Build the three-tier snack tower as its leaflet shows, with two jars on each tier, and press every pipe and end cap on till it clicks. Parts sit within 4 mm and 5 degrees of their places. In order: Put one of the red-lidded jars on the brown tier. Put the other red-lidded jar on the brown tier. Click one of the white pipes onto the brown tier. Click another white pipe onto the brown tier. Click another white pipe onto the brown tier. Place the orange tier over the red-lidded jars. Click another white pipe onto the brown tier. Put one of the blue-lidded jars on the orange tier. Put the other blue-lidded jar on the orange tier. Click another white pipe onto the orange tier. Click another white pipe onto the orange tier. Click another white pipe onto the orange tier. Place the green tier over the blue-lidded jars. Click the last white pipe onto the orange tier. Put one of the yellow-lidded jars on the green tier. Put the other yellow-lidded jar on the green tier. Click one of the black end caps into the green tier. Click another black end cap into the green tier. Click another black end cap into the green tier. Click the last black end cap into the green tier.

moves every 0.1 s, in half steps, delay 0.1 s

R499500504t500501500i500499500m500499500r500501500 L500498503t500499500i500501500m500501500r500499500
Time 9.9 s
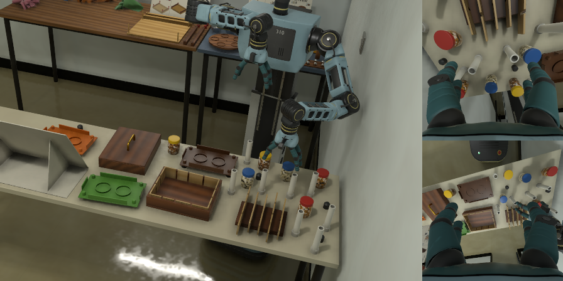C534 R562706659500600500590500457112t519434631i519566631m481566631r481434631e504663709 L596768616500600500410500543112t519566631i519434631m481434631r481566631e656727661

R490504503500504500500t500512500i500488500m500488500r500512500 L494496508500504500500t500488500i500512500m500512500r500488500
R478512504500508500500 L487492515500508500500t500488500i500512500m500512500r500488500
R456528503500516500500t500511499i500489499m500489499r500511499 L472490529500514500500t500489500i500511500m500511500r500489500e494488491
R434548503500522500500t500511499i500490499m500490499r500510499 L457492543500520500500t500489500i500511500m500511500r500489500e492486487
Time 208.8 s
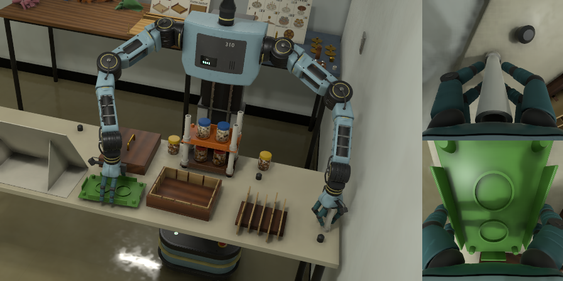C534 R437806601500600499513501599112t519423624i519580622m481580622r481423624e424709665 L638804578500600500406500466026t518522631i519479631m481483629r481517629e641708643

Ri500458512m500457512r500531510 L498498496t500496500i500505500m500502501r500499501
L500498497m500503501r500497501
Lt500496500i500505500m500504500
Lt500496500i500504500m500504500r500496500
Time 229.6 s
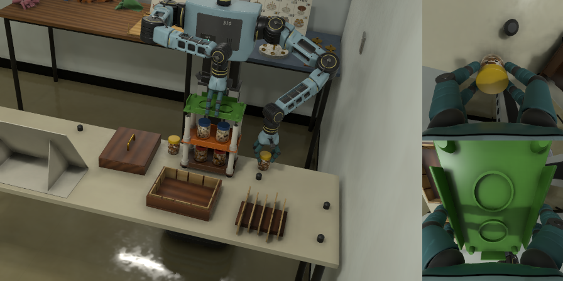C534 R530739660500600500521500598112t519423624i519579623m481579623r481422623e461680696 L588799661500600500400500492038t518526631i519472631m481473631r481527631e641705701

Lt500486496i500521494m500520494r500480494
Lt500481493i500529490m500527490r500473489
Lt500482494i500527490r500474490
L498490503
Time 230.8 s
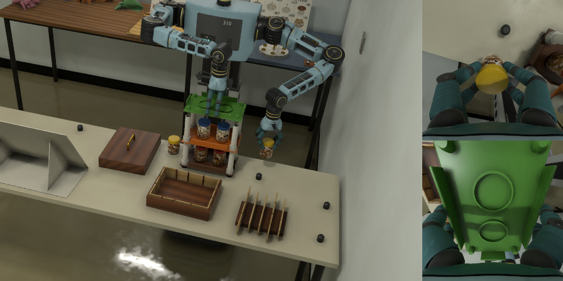C534 R530739660500600500521500598112t519423624i519579623m481579623r481422623e461680696 L588779661500600499401500488033t519524630i519474631m481475631r481523631e646698705

L498422503503472500500
L498448503503480500500r501467484
L499470502500488500500
hold
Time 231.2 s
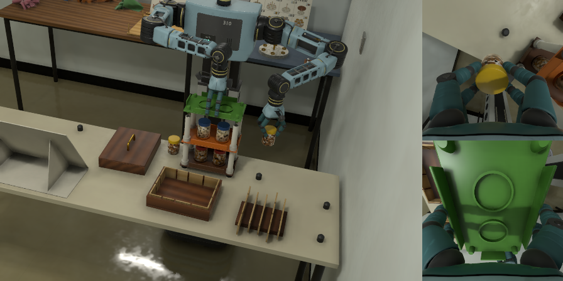C534 R530739660500600500521500598112t519423624i519579623m481579623r481422623e461680696 L588764661500600500404500472033t519523630i519475631m481475631r481523630e648694707

L499494502500498500500
L498498503
Rt500530510i500464511r500528509
hold
hold
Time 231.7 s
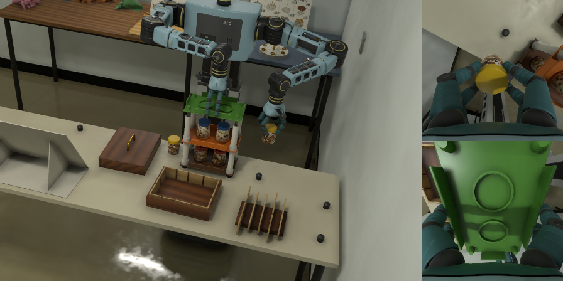C534 R530739660500600500521500598112t519423624i519579623m481579623r481422623e461680696 L588764661500600500404500470033t519523630i519475631m481475631r481523630e648694707

R499500504
R498504506
R498512506
R498520506
R498524503
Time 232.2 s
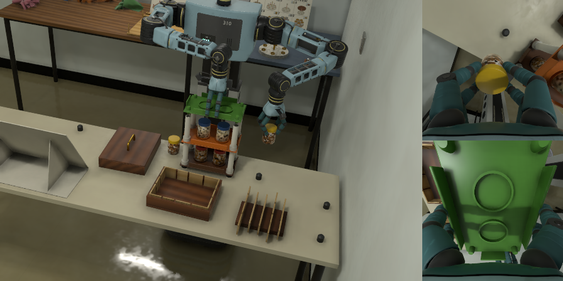C534 R530741661500600500521500598112t519423624i519579623m481579623r481422623e461681696 L588764661500600500404500470033t519523630i519475631m481475631r481523630e648694707

R498524503
R499522502
R498520503
R499514504
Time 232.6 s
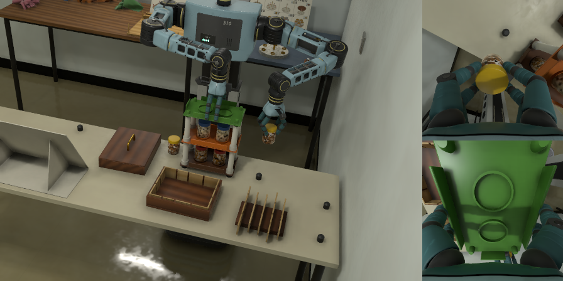C534 R530745661500600500521500598112t519423624i519579623m481579623r481422623e461683696 L588764661500600500404500471033t519523630i519475631m481475631r481523630e648694707

R498506503500500500500
Lt499478492i501536483m501535483r501467484
Li501536483m501535483r501467484
Li501536483m501535483r501467484
Li501536483m501535483r501467484
R498500503500500500500t500515507i500483508m500479509r500513506 Li501536483m501535483r501467484
Rt500499500i500499500m500499500r500499500 Li502536483m502535483r502467484
Rt500498499i500502499m500502499r500498499 Li502536483m502535483r502467484
Rt500496498i500504498m500504498r500496498 Li502536483m502535483r502467484
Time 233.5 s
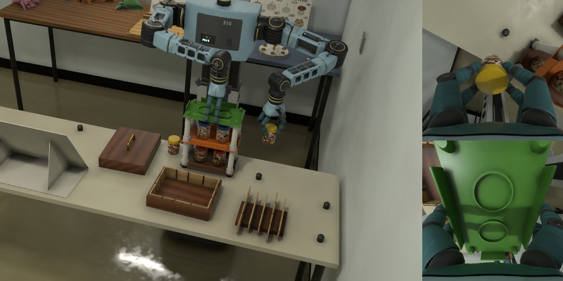C534 R530746661500600500521500598112t519421623i519580622m481580622r481421623e462684696 L588764661500600500404500470033t519524630i519475631m481475631r481523630e648694707

Rt500493496i500507496m500507496r500493496 Li502536483m502535483r502467484
Rt500492495i500507496m500507496r500492495 Li502536483m502535483r502467484
Rt500495497i500504498m500504497r500495497 Li502536483m502535483r502467484
Li502536483m502535483r502467484
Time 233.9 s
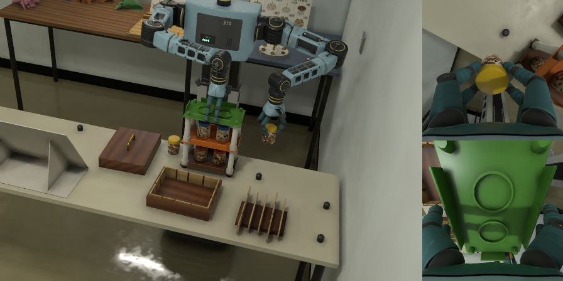C534 R530746661500600500521500598112t519413618i519587618m481587618r481413618e462684696 L588764661500600500404500471033t519524630i519475631m481475631r481523630e648694707

R499492502 L500490503i502536483m502535483r502467484
R499484502 L499476502500502500500i502536483m502535483r502467484
R499468504 L498454503500504500500i502536483m502535483r502467484
R499452504m500502499 L497428505500506500500i502536483m502535483r502467484
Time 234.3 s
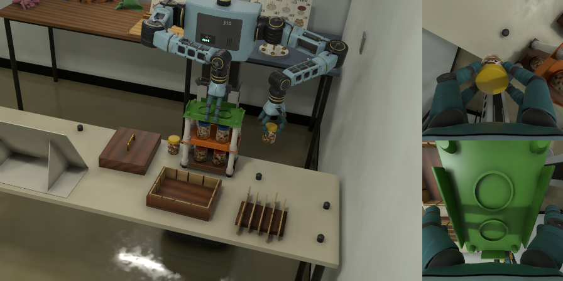C534 R530745660500600500521500598112t519412618i519588618m481586619r481412618e462684696 L588762661500600500404500471033t519524630i519475631m481475631r481523630e648693707

R496438502 L493408510500508500500i502536483m502535483r502467484
R491428496e500466503 L486392517500508500500i502536483m502535483r502467484
R483426486t500511507i500489507m500488508r500512508e499464504 L472390529501508498500i502536483m502535483r502467484
R474430477500502500500m500488508e499464504 L456392538501508498500i502536483m502535483r502467484
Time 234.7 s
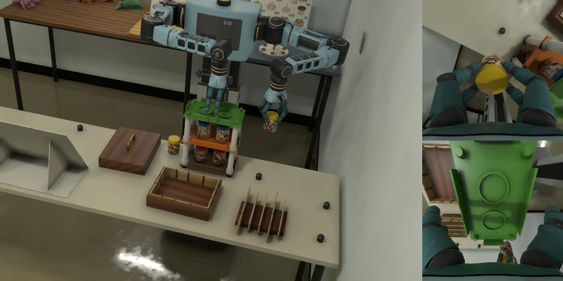C534 R529733660500600500521500598112t519414620i519586619m481586619r481414619e461678696 L586744663499600499403499475033t519524630i519475631m481475631r481523630e649690708

R464438468500506500500t500510506i500490506r500511507 L441402546501508498500i502536483m502535483r502467484e479486461
R456446462500508500500t500509505i500493504m500492504r500508504 L425412548500510500500i502536483m502535483r502467484e467484445
R448454456500510500500t500515507i500485507m500484507r500515507 L410424545500510500500i502536483m502535483r502467484e454484429
R442462454500510500500t500513505i500486506r500514505 L399434537501508498500i502536483m502535483r502467484
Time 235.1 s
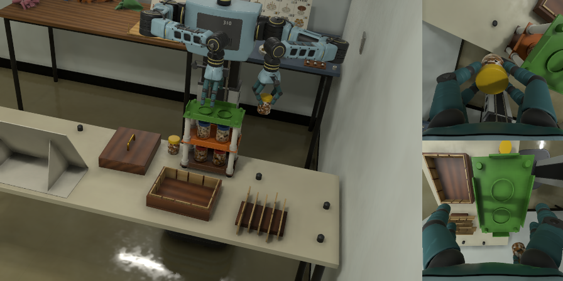C534 R524725654500600501523499597112t519426627i519576626m481575626r481426626e460674697 L577731669500600499402500480033t519524630i519475631m481475631r481523630e646688703

R436470455500512500500t500511503i500488504m500489504r500511504 L390444521503508500500i502536483m502535483r502467484
R434478459500512500500t500514500i500489501m500489501r500512501 L384456502503508500500i502536483m502535483r502467484
R429484465499510502500t500512500i500486500m500488500r500513500 L382468481502508501500i502536483m502535483r502467484
R425490472497510500500t500512500i500487500m500488500r500512500 L384482463499508502500i502536483m502535483r502467484e395482427
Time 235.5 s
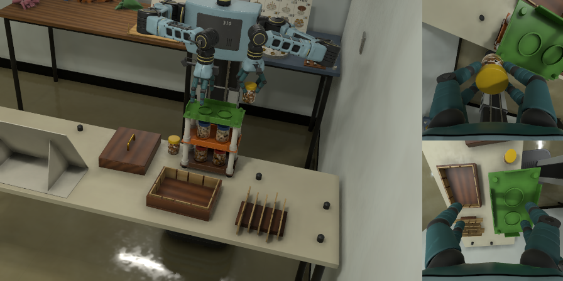C534 R512720646500600501530499595094t519447631i519557631m481557631r481444631e457673698 L557722671500600500401501485033t519524630i519475631m481475631r481523630e629686685

R421498484497510500500t500512500i500487500m500489500r500512500 L396498449499508502500i502536483m502535483r502467484e405476443
R421508498500512500500t500512500i500487500m500488500r500512500 L412516441499508502500i502536482m502535482r503467484
R427516517500510500500t500512500i500487500m500488500r500512500 L436528445499508502500i503536482m502535482r503467484
R434524535500510500500t500505500i500489500m500489500r500511500 L460536460497508500500i503536483m503535483r503467484
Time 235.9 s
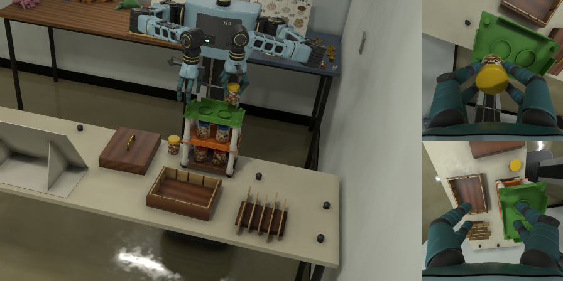C534 R501720643500600500536500593068t519459631i519544631m481545631r481456631e451673700 L543722663500600501401501489032t519524630i519475631m481475630r481523630e618683678

R447530551500510500500t500504500i500495500m500495500r500505500 L479532478i503536483m503535483r503467484
R459532562500512500500i500496500m500495500r500504500e437508531 L491520491i503536483m503535483r503467484
R469536569502512501500t500503500i500496500r500504500 Li503536483m503535483r503467484
R478538573502510501500t500507499i500490499m500491499r500510499 L502502501499500502500i503536483m503535483r503467484
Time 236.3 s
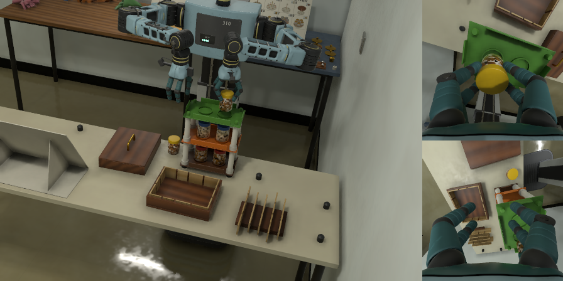C534 R492725651500600500541500591055t519464631i519536631m481537631r481463631e439676704 L539727659501600500400501492032t519524630i519475631m481475630r481523630e612685675

R484540575502510501500t499500500i500499500m500499500r500501500 Li503536483m503535483r503467484
R488542572502510501500t500498500i500502500 Li503536483m503535483r503467484
R492546570503512500500 Li503536483m503535483r503467484
R496548568503512500500 Li503536483m503535483r503467484
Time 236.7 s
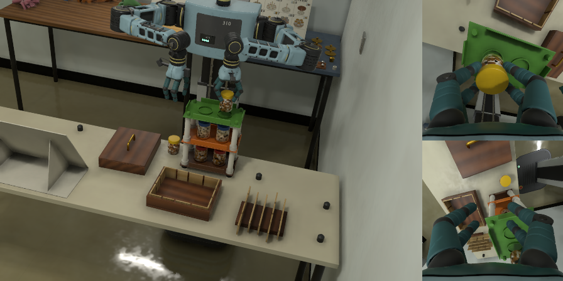C534 R489732662500600499547501589051t518466631i519533631m481534631r481466631e430678710 L539727659500600500400500492032t519524630i519475631m481475630r481523630e613685675

R500552566503510500500 Li503536483m503535483r503467484
R502556563502510501500 Li503536483m503535483r503467484
R504562554500510500500 Li503536483m503535483r503467484
R502568546500510500500e488524511 Li503536483m503535483r503467484
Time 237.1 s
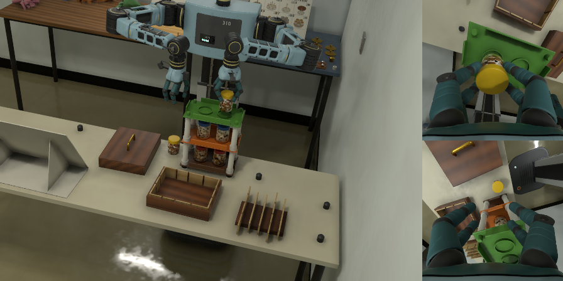C534 R489741673500600500552500585053t519465631i519535631m481535631r481465631e425681714 L539727659500600500400500492032t519524630i519475631m481475630r481523630e613685675

R501572533500510500500e495526504 Li503536483m503535483r503467484
R501578523500510500500e501526498 Li503536483m503535483r503467484
R501580513501512498500e505532496 Li503536483m503535483r503467484
R503580507501510498500 Li503536483m503535483r503467484
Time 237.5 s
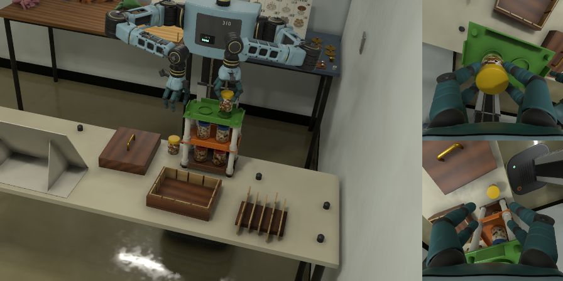C534 R489755678500600500558500582054t519465631i519535631m481535631r481465631e424687715 L539727659500600500400500492032t519524630i519475631m481475630r481523630e613685675

R500578503500510500500 Li503536483m503535483r503467484
R500574503500510500500 Li503536482m503535482r503467484
R499562504500510500500 Li503536482m503535482r503467484
R500548503498510499500 Li503536482m503535482r503467484
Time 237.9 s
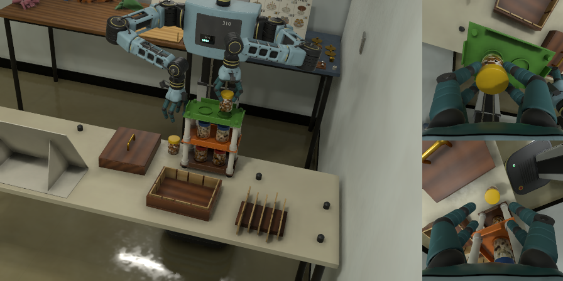C534 R489766678500600501562499579054t519465631i519535631m481535631r481465631e425691714 L539727659500600500400500492032t519524630i519475631m481475630r481523630e613685675

R500530503 Lt498478492i503536483m503535483r503467484
R500516503 Li503536483m503535483r503467484
Li503536482m503535482r504467484
Li503536482m503535482r504467484
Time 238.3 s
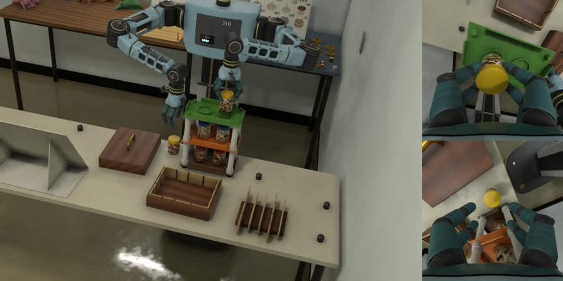C534 R489771678500600501565499576054t519465631i519535631m481535631r481465631e425695714 L539727659500600500400500492033t518524630i519475631m481475630r481523630e613685675

Li503536482m503535482r504467484
Li503535482m503535482r504467484
Li504535482m503535482r504467484
Li504535483m503535483r504467484
Li504535483m504535483r504467484
Li504535483m504535483r504467484
Li504535483m504535483r504467484
Li504535483m504535483r504467484
Li504535482m504535482r504467484
Li504535483m504535482r504467484
Li504535483m504535482r504467484
R500502503 Li504535483m504535483r504467484
R500510500 Li504535482m504535482r504467484
R501522498499500502500 Li504535483m504535482r504467484
R501540498 Li504535483m504535482r504467484
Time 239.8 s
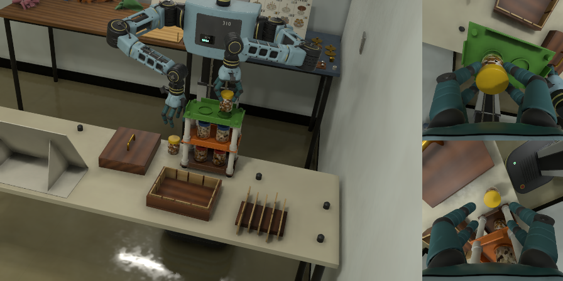C534 R489772678500600500565500576054t519465631i519535631m481535631r481465631e425695714 L539727659500600500400500492033t518524630i519475630m481475630r481523630e613685675

R501558498 L500500503i504535483m504535482r504467484
R502578501 L500508503i504535483m504535482r504467484
R500590503 L502516504i504535483m504535482r504467484
R500590503 L500524503i504535483m504535482r504467484
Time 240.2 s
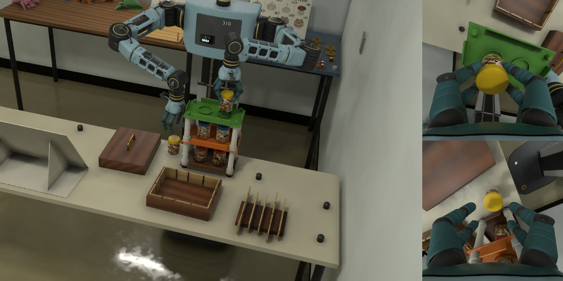C534 R489781677499600500565500576054t519465631i519535631m481535631r481465631e427699713 L539728659500600500400500492033t518524630i519475630m481475630r481523630e613685675

R500580503e521534495 L500528503i504535483m504535482r504467484
R498564503 L500526503i504535483m504535482r504467484
R498546503t500505500i500495500m500495500r500505500 L500524503t499483495i503528489m503528489r503474490
R499530502 Lt500494499i501510498m501510498r501491498
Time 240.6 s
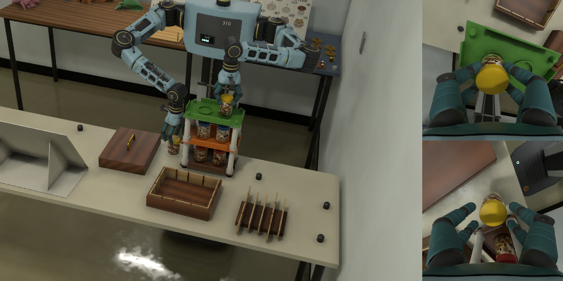C534 R490794678500600501565500576054t519465631i519535631m481535631r481465631e431705712 L539732659500600500400500492033t518524630i519475630m481475630r481523630e613687676

R500518503t500505500i500495500m500495500r500505500 Lt500501500i500499500m500499500r500501500
Rt500505500i500495500m500495500r500505500 Lt500503500i500497500m500497500r500503500
Rt500505500i500495500m500495500r500505500 Lt500505500i500495500m500495500r500504500
Rt500505500i500495500m500494500r500505500 Lt500508500i500492500m500492500r500509500
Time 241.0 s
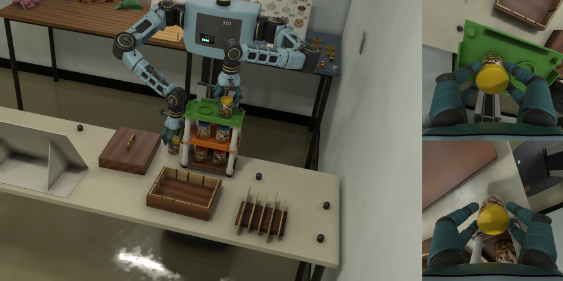C534 R489799678500600500565500576041t519472631i519529631m481529631r481471631e432707712 L539734659500600500400500492039t519527631i519472631m481473631r481526631e613688676

Rt500505500i500495500m500494500r500505500 Lt500507500i500492500m500493500r500509500
Rt500501500i500499500m500498500r500502500 Lt500504500i500496500m500496500r500506500
Rt500509497i500485496m500484495r500515495 Li500499500r500502500
Rt500518493i500472489m500471488r500529488
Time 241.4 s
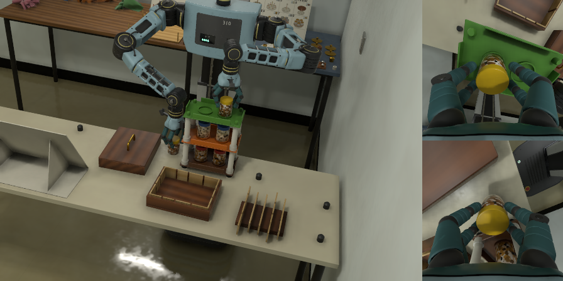C534 R489799678500600500565500576036t519474631i519527631m481527632r481473631e431707712 L539734659500600500400500492052t519534631i519465631m481466631r481534631e613688676

Rt500524490i500464483m500463482r500536483
R502490501 L500492503
R502476501 L500478503
R502450501t499521492 L500454503
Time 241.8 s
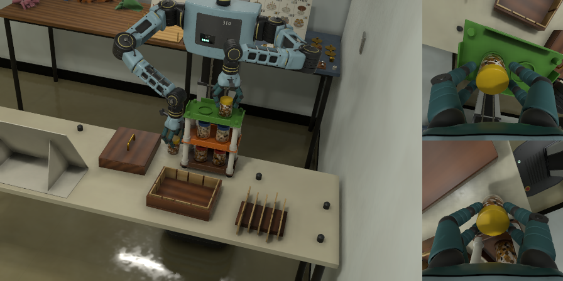C534 R489798678500600500565500576031t519477630i519525630m481525631r481476630e431707712 L539734659500600500400500492052t519534631i519465631m481466631r481534631e613687676

R499422502 L502426501
R500394503 L513406499t500495500i500505500m500505500r500495500
R500376503 L531396495500498500500e513446509
R502364501 L558420487500496500500t500495500i500505500r500495500e538448522
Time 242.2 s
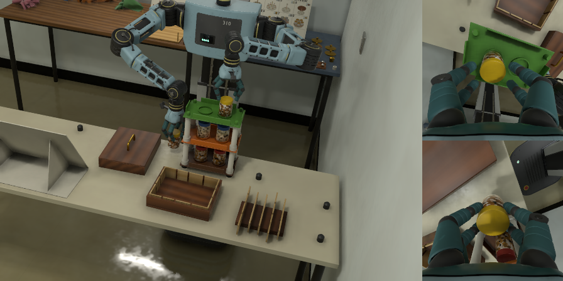C534 R489785678500600499565501576031t519477630i519525630m481525631r481476630e427700713 L540722658500600500400500492048t519532631i519467631m481468631r481532631e614682676

R503360502 L585462476500494500500t500499500i500501500m500501500r500499500
R503358502e485430504 L601510471500492500500t500495500i500508499m500508499r500492499
R502358501 L607548470500490500500t500498500i500503500m500502500r500497500
R503358500 L600574472501490498500t500495500i500508499m500508499r500492499
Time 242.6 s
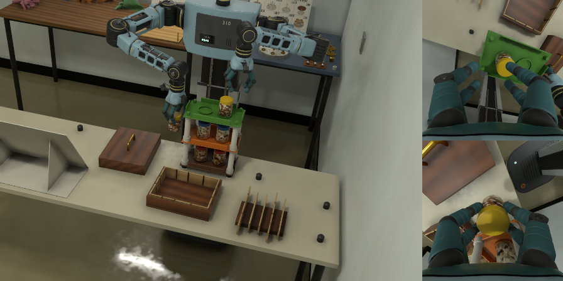C534 R489762678500600499565501576031t519477630i519525630m481525631r481476630e424689714 L553716654499600500401499488038t519527631i519473631m481473631r481527631e625680682

R504358501 L592586474501490498500t500501500i500499500m500499500r500501500
R512360496 L582596477500492497500
R524362490 L574602481498492499500i500497501m500497501
R545374480e543440469 L566608483498492499500
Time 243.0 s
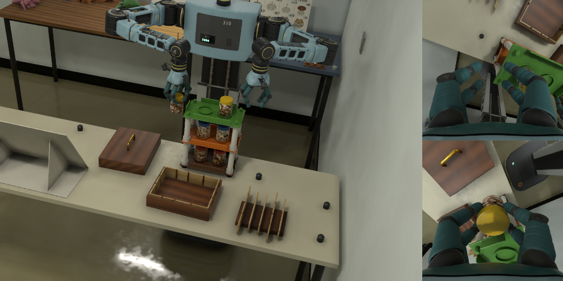C534 R491739677500600499565501576031t519477630i519525630m481525631r481476630e425680714 L569731650499600500402500483037t519527631i519474630m481474630r481526631e635686689

R568388469e567448454 L558614487498492499500
R590412458e589456443 L547620489498492499500
R608440451e607470438 L535624492498490499500
R612476449e612484441 L521626495497490500500
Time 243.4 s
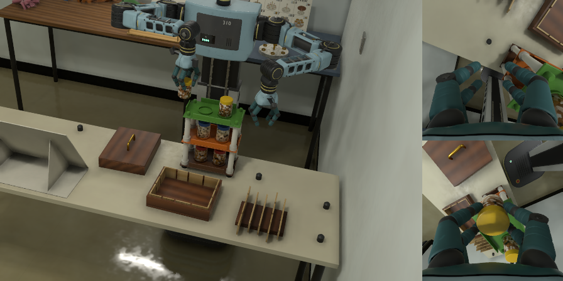C534 R502722671499600500565500576031t519477630i519525630m481525631r481476630e437672706 L578750647500600501402500478038t519527631i519473631m481473631r481527631e639691694

R604512453e602500452 L511628498497490500500
R578538465 L503628502497492500500
R548548480 L498628503500492500500
R521542490 L495624504499492502500
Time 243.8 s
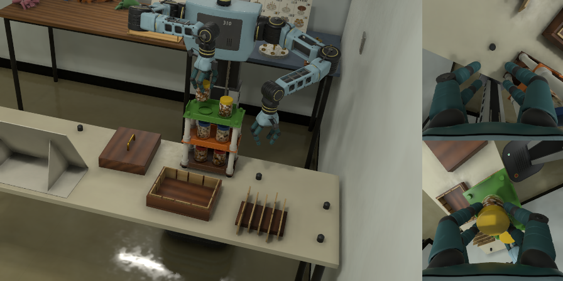C534 R518723664499600501565500576031t519477630i519525630m481525631r481476630e452673699 L581771646500600501404500473038t519527631i519473631m481473631r481527631e637697693

L495618504497492500500
L495600504497492500500
L495578504497492500500
L498550503
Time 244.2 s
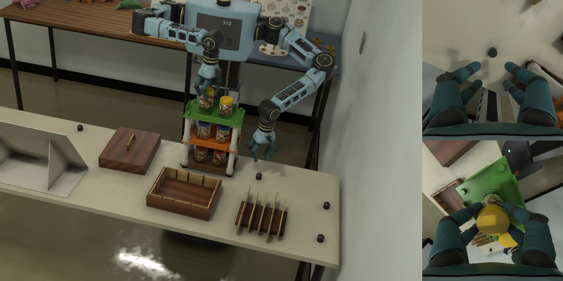C534 R520728663499600500565500576031t519477630i519525630m481525631r481476630e453675699 L580789646500600501405500469038t519527631i519473631m481473631r481527631e634703691

L499526502
hold
hold
hold
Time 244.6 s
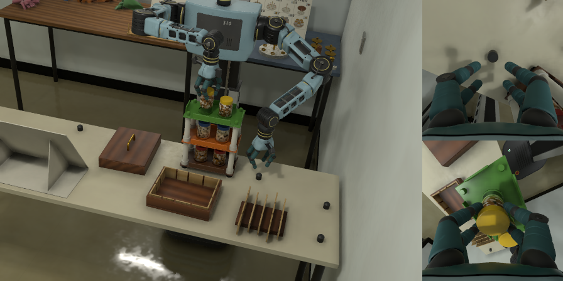C534 R520728663499600500565500576031t519477630i519525630m481525631r481476630e453675699 L580795646500600500406500467038t519527631i519473631m481473631r481527631e632705691

hold
hold
L496498502
hold
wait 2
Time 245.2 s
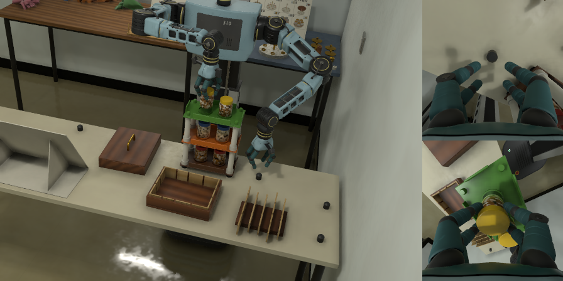C534 R520728663499600500565500576031t519477630i519525630m481525631r481476630e453675699 L580795646500600500406500467038t519527631i519473631m481473631r481527631e632706691

hold
R498508503t499517495i501470487m501470487r501528488 L498508503
R498518503t499514496i501475490m501474490r501524491 L499520504
R498526503t499512497i501478492m501477492r501521493 L499540504
R498530503501500498500t499511497i501480493m501479493r501519494 L499554504
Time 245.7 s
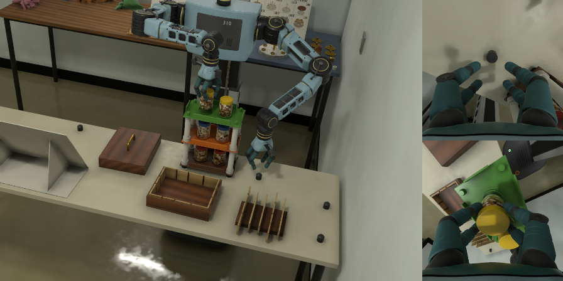C534 R520730663499600500565500576032t519476630i519525630m481525631r481476630e452676699 L580798646500600500406500467038t519527631i519473631m481473631r481527631e631707690

R498528503t499510498i501482494m501481494r501518495 L499556504
R498524503t500507498i501487496m501486496r501513496 L498544503t500495501i500506500m500506500r500495501
R498514503t500503499i500495499m500495499r500505499 L498530503t500489501i500512500m500512500r500489501
Rt500499500i500501500m500501500r500499500 L499518502498500499500t500488500i500512500m500512500r500488500
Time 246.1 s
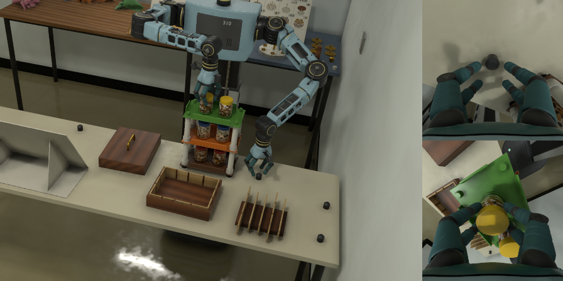C534 R520734663500600500565500576034t519475630i519525630m481525631r481475631e452678698 L580806647500600500406500467029t519523632i519477631m481478631r481523631e629710690

Rt500497500i500503500m500503500r500497500 Lt500497499i500505499m500505499r500495499
Rt500496500i500505500m500505500r500496500 Lt500494498i500509497m500509497r500492497
Rt500492500i500508500m500508500r500492500 Lt500491496i500515494m500512495r500488495
Lt500490496m500512495r500488495
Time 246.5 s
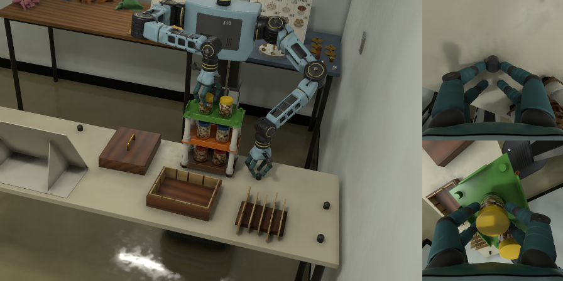C534 R520735663500600501565500576041t519472630i519529630m481529631r481471631e452678698 L580808646500600500406500467020t519518631i519482631m481487630r481514630e628711690

Rm500504500r500495500 Lt500490497i500516495m500509497r500491497
Rr500498500 Lm500504498
Lr500497499
hold
R499492502 L498492503
R499476502 L498478503
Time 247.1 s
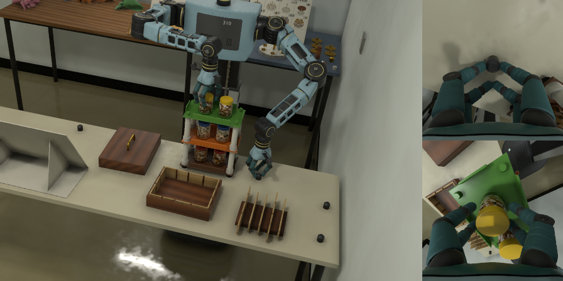C534 R520735663500600501565500576052t519466630i519534630m481534631r481466631e452678698 L580808646500600500406500467019t519518631i519483631m481494627r481507627e628711690

R498450503 L499452502
R493422507e497462508 L499422502
R470412511500504500500t500505501i500495501m500495500r500505500 L499394502500496500500
R436420521500508500500 L498376503500492500500
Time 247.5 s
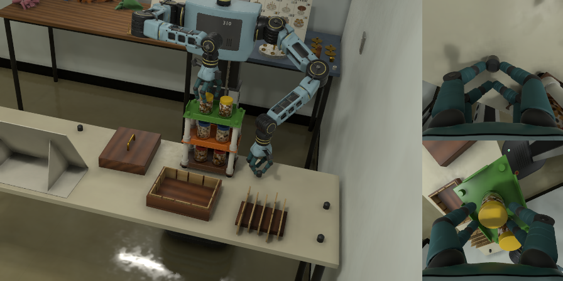C534 R520728663500600500565500576052t519466630i519534630m481534631r481466631e452675699 L580801646500600500406500467019t519518631i519482631m481494627r481507627e631708690

R403444530500514500500m500495500r500505500 L498366503503486500500
R379474537500518500500i500498500m500498500r500502500 L496362502503480500500
R369500540502522501500t500505499i500493499m500493499r500507499e393504562 L496360502503474500500
R366518541502524501500t500502500i500497500m500498500r500502500 L499360502501472498500
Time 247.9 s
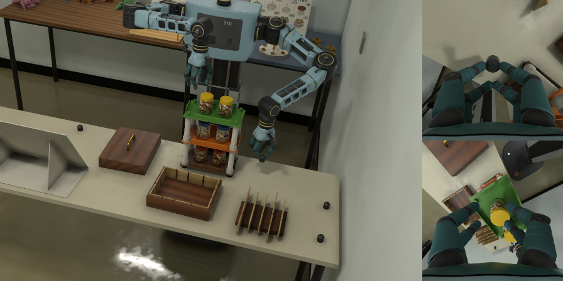C534 R507718666501600500569500572043t519471631i519530631m481529631r481471631e441671704 L580781646500600499408500460019t519518631i519482631m481494627r481507627e636701693

R371530541502524501500t500504499i500494499m500495499r500505499 L497360500500472500500
R371538541502524501500t500499500i500501500m500501500r500499500 L494360498500472500500e506460499
R373544543502524501500 L480364491503472500500e490462483
R371548541502524501500 L459372481503472500500e471466465
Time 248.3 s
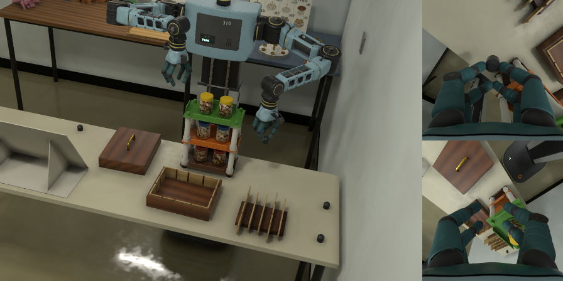C534 R486721672501600499578500562034t519474631i519525631m481525630r481474630e423674717 L579758646500600499415499447019t519518631i519482631m481494627r481507627e639694695

R372550540502524501500 L438384474503472500500e449472447
R373554538502524501500 L417398469501472498500e431470435
R375554539502524501500 L401410467501472498500e414470430
R378556539502524501500 L389422471500472500500
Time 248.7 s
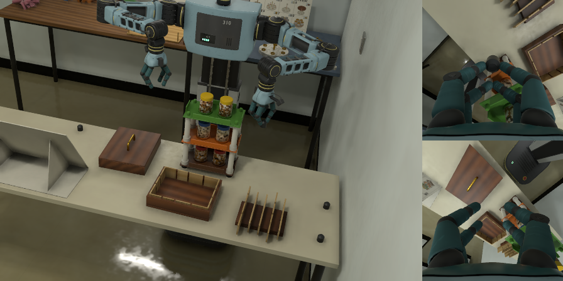C534 R465729678501600500586499551038t519473631i519527631m481527631r481473630e411679733 L571738642500600500425500434019t519518631i519482631m481494627r481507627e633689688

R379556540500524503500 L381432478500472500500
R382558540500524503500 L377442484499472502500
R382560540500524503500 L373450494499472502500i500516493
R383564538502524501500 L371458503499474502500
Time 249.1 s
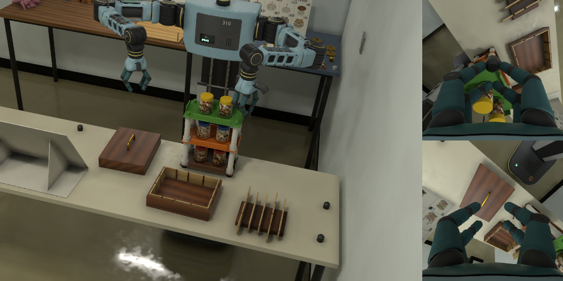C534 R442740685501600500593499537038t519473631i519527631m481527631r481473630e404685754 L550726637500600501438501421019t519518631i519482631m481494627r481507627e612683675

R383564538500524503500 L369466513498474499500
R386566537500524503500 L369474523497472500500
R387568536500524503500 L369484533497472500500
R389570537499524502500 L371496544499472502500
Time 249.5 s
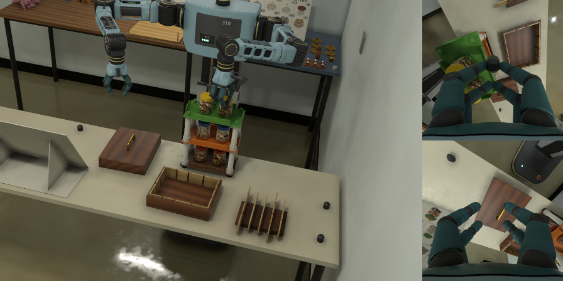C534 R423751690501600500597499524038t519473631i519527631m481527631r481473630e403687765 L527720639501600500452501413019t519518631i519482631m481494627r481507627e593680671

R390570535499524502500 L377512553499472502500
R393574535499524502500 L384528561499472502500
R395578534500524503500 L402548560499472502500
R398582534500524503500 L425568555499474502500
